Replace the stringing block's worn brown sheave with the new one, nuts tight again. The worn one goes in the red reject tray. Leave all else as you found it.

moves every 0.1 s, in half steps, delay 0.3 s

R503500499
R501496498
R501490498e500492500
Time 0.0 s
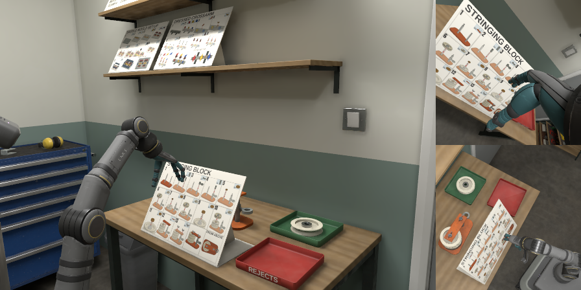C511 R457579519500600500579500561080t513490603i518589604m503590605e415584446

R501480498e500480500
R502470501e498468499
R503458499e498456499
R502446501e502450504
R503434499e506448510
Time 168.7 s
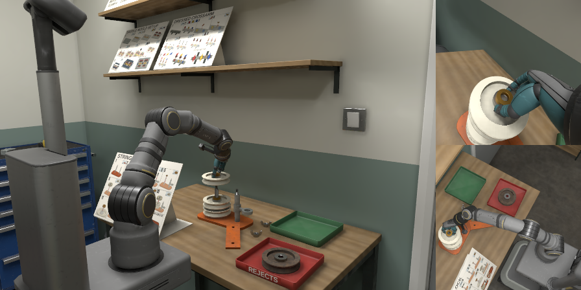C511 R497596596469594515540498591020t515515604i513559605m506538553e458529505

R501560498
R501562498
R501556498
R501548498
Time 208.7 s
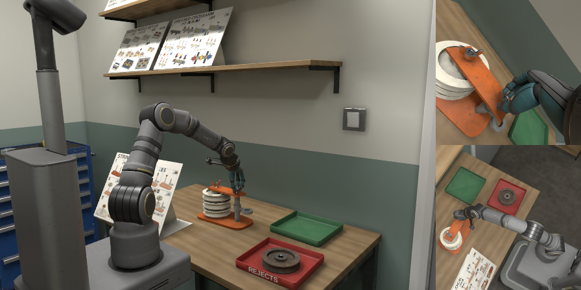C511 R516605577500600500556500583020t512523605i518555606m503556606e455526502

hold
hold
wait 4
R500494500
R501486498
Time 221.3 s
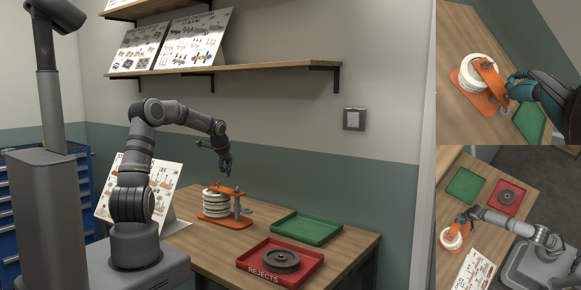C511 R503592574490598485555518582000t527566579i525591603m504534554e448522498

R466504544
R477502531
hold
hold
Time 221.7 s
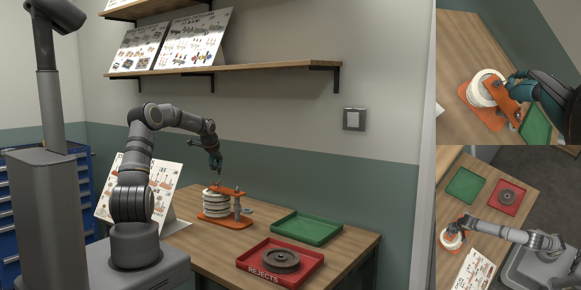C511 R494593586490598485555518582000t527566579i525593602m504534554e445526505

hold
hold
hold
R500510500
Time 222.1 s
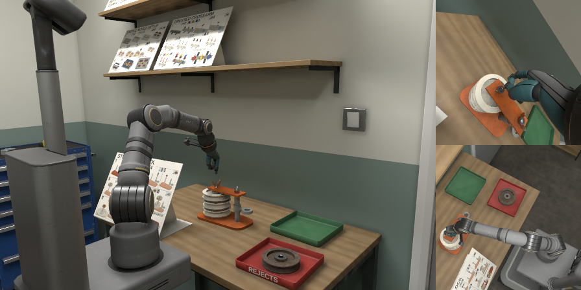C511 R491593589490598486555517582000t527566579i525593602m504534554e444528507

R500520500
R500536500
R500546500
R501546498
R503538500
R510524498
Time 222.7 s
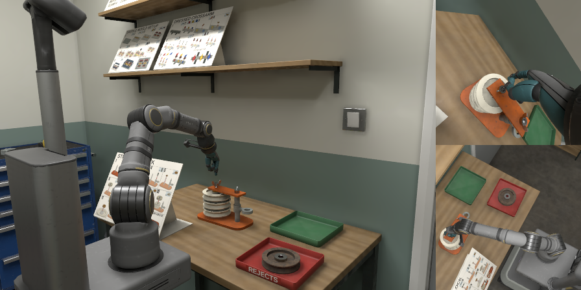C511 R491595589490598485555517582000t527566579i525593602m504534554e444528507

R518512497
R523504491
R527500486
R526500475
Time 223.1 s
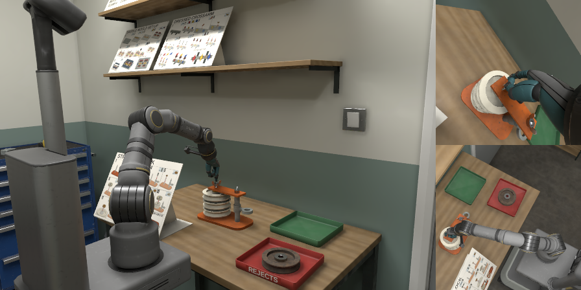C511 R491602589490598485555517582000t527566579i525593602m504534554e445529509

R521500465
R510500451
R495500444i498499500
R466500451
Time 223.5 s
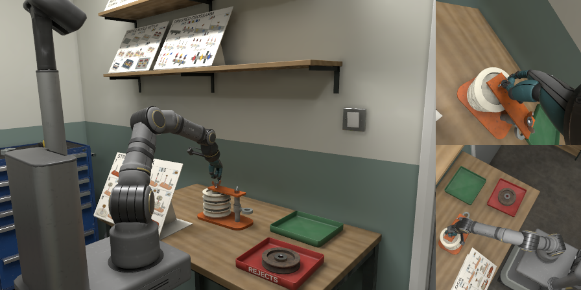C511 R495602588490598486555517582000t527566579i525593602m504534554e446529509

R442500470
R432500506i498496502
R444500539
R476500563i501495502e489534545
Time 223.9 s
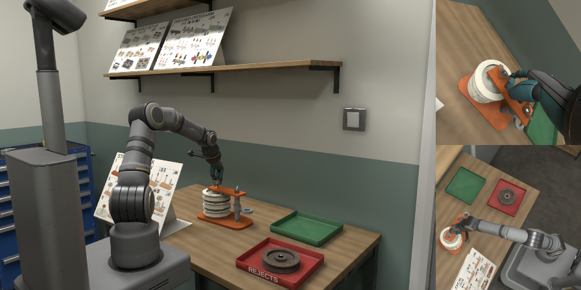C511 R496603582491599486554517582000t527566579i525595601m504534554e446525503

R513500568i501497501
R550500546i502500500
R569502513i503501499
R564502473i503502499
